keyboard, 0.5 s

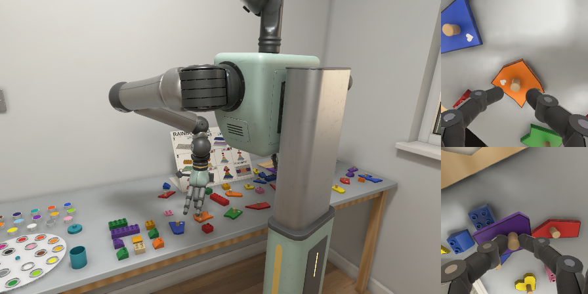R 307 519 1339, 2 100 -7, 31 -7 -95, 7, tips 0 -15 145, 23 84 142, 0 10 147, -23 91 139. L -69 546 984, -2 100 -7, 22 7 97, 24, tips 0 22 145, 23 -100 131, 0 -20 146, -23 -100 131. Base. Camera 608, 1 30 95, 100 -3 0

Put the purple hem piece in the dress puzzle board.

R> d115 f1 w73 q12 x7
